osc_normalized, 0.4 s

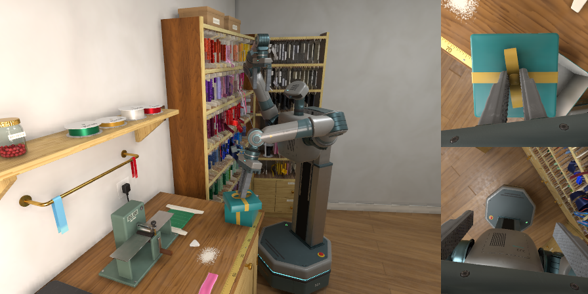R 351 3 564, 0 0 -100, 0 -100 0, 128. L 711 436 164, 25 1 -97, -4 -100 -2, 17. Camera 1212 1344 727, -38 -87 -32, -91 41 -2

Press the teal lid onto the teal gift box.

[0.000, 0.000, 0.000, 0.000, 0.000, 0.000, -1.00, -0.117, -0.169, -0.012, 0.017, -0.017, -0.428, 0.82]
